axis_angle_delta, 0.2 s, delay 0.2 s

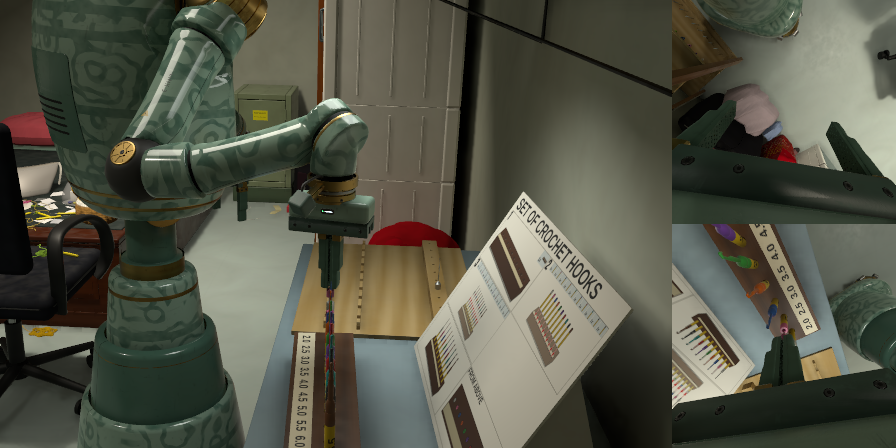R 22 -544 158, 0 0 -100, -60 80 0, 1. L 300 211 20, 0 0 -100, 0 100 0, 110. Base. Camera -597 -1326 566, 59 74 -31, 78 -62 2

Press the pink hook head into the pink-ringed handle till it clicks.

right position: 0.0 0.0 -1.8; gripper: 0.0
left position: 0.0 0.0 0.0
base: 0.0 0.0 0.0
